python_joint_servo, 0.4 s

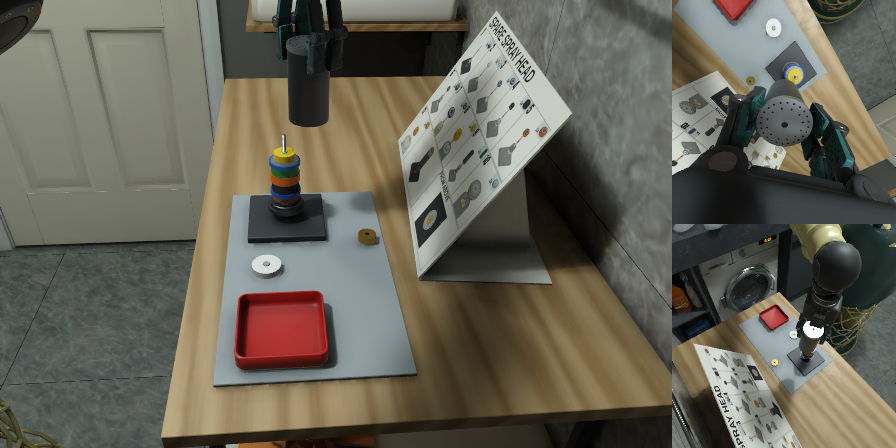R joints 131 0 74 73 -46 -90 33, 680 248 280, -1 1 -100, -56 83 1, 56. Torso joints 424. Camera 644 -502 540, 8 80 -59, 100 -9 2
arm.servo_j([2.286, -0.001, 1.300, 1.269, -0.804, -1.566, 0.571])
arm.gripper.move(0.056)
torso.move(0.424)

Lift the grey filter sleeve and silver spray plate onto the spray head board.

arm.servo_j([2.190, -0.058, 1.250, 1.138, -0.861, -1.544, 0.489])
arm.gripper.move(0.047)
